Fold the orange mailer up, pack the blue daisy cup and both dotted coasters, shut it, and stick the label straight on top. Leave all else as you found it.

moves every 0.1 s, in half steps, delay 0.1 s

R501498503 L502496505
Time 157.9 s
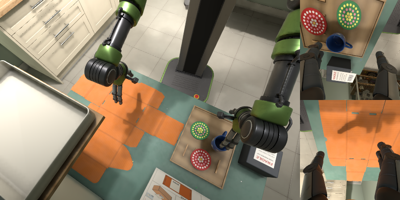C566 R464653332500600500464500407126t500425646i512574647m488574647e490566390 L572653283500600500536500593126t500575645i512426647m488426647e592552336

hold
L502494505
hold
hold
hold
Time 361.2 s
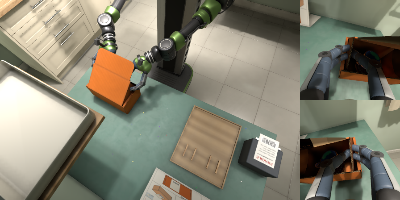C566 R429653357455540420416511553000t500496644i512511645m488512644e475606485 L471653333452540421412487546000t500507644i512493645m488490644e575608422

hold
hold
hold
R501500498t500506497i500488495m500497499 L498502499t500494497i500512495m500502499
Rt500501500i500498500m500499500 L498500499t500499500i500502500m500501500
R500498500t500499500i500501500m500501500 Lt500501500i500499500m500499500
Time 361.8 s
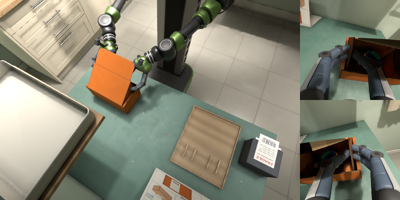C566 R429653357455540420416511553000t500496644i512510646m488512644e475606485 L471653333453540421412488546000t500507644i512493646m488489644e575608422

Rt500498500i500502500m500503500 L502498501t500502500i500498500m500497500
R498498499t500496500i500503500m500504500 L507494508t500503500i500497500m500496500
R501496503t500491500i500506500m500507501 L514488521t500509500i500493500m500493501
R508492515t500480501i500516500m500519502 L523480543506500496500t500517501i500482500m500481502
R515486532t500478501i500518500m500526502 L535472560515500492500t500524501i500476500m500475502
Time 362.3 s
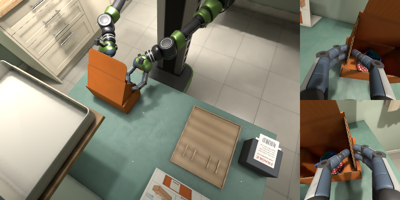C566 R429652357455540420416511553012t500489645i512517646m488519645e475606485 L472652334453540421412488546012t500514645i512487646m488483645e577608423

R525480548506500496500i500512500m500517501 L547464559527502487500t500527500i500473500m500471501
R530472557513500493500i500505500m500504500 L556462544537500480500t500528500i500473500m500472500
R529468559525500486500t500497500m500495500 L569468510537500480500t500521500i500480500m500481500
R522466555537500480500m500493500 L577476480532498480500m500492500
R497464546544500475500m500494500 L582482460526498484500m500500499
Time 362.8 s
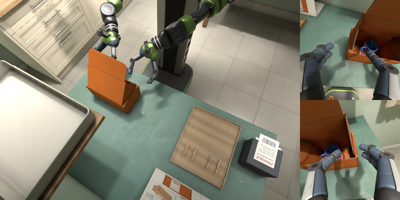C566 R434648368458549424416511553047t500469646i512531646m488535646e479603494 L484646343458561432411489545086t500551646i512450647m488446647e585604431

R476464535546498478500 L576482451522500487500i500498500m500502500
R467460517535486506500 L545480433524508487500
R472454497522470538500 L508478412527516487500
R481450484510454561500 L480474396527520487500
R486446479506448568500 L471474392527524487500
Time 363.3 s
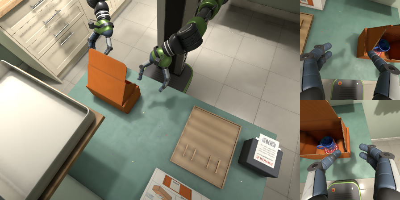C566 R431639373463566435411495546045t500469646i512531646m488531646e481604491 L494642330462576447413490547089t500554646i512448647m488447647e572607430

R491446482506444568500 L467478396525528486500
R495446487507444566500 L465482404521534486500
R499446488507442566500 L460490413513542487500
R502448492510442565500 L457498421507548490500
R505452498513442564500 L453504423504552491500
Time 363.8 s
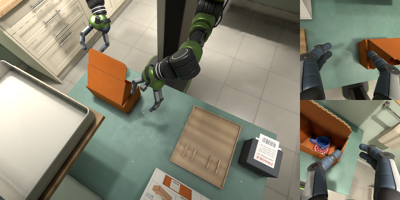C566 R429628368463551422415448506045t500469646i512531646m488531646e478606486 L486639309461587469425490566089t500554646i512448647m488447647e555609396

R505454503515442563500 L452508427502554492500
R509458509517440560500 L449508432503550495500
R509460513520440559500 L443510445508544497500
R511462523523440556500 L427512475519524507500
R511464528526440555500 L415516505529506514500
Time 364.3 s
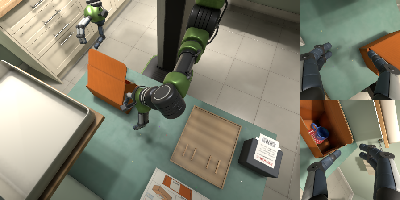C566 R431618369478547415453418467045t500469646i512531646m488531646e475607482 L474642295456589488454489588089t500554646i512448647m488447647e543598368

R515470519528450547500 L406520527537492520500
R521476499526466537500 L403522532539488521500
R537484453519498525500 L403522534538486519500
R553488415508524515500 L403522537536488518500
R575484394497540510500 L409516549529492510500
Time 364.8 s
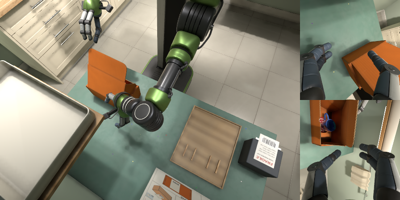C566 R435613368483557420489418444045t500469646i512531646m488531646e469609475 L453646301445583509453461579089t500554646i512448647m488447647e533588357

R593476399490542506500 L418512562521496502500
R609468416483540503500 L431510580520498492500
R613464434482536500500 L446510587521498488500
R584472461485524499500 L467506566518498491500
R545484482
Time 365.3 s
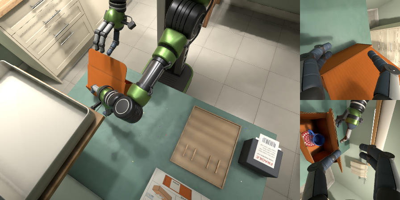C566 R455608348458550424477413456045t500469646i512531646m488531646e464610457 L437649315446582522449448569089t500554646i512448647m488447647e524585357

L497500510
hold
hold
R501500503500500500500
hold
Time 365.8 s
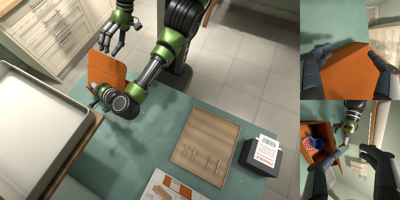C566 R458607346456548424475412458045t500469646i512531646m488531646e466609454 L436650318447582524449447567089t500554646i512448647m488447647e523585359

L503496504
R501498503
hold
hold
R503514508496500503500t500505499i500496500m500496500 L502506510499502497500
R505528516491500504500 L504514515498502495500
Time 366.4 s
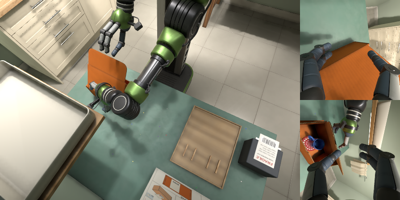C566 R458607347456548425475412458045t500469646i512531646m488531646e466609454 L436649318447581524449447568089t500554646i512448647m488447647e524585359

R506540519487498507500t500505500i500496500m500496500 L503522521496502494500
R505540516488498505500t500500501i500499500m500499500 L503522521495502493500
R499540502t500507498i500494499m500494499 L503518521494500495500
R494540490500500500500t500501500i500497500m500497500 L503512517496498496500
R490538479t500509498i500494499m500494499 L504506515496496496500
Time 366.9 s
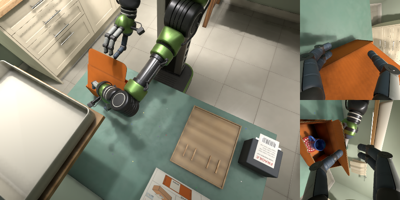C566 R459614349454542421479409464034t500474645i512526646m488526646e464610463 L437654321451584522447451570089t500554646i512448647m488447647e524587361

R490534479505500498500t500499501i500501501m500501501 L505502513496496496500
R494524486t500497501i500501501m500501501 L504500509497496496500
hold
hold
hold
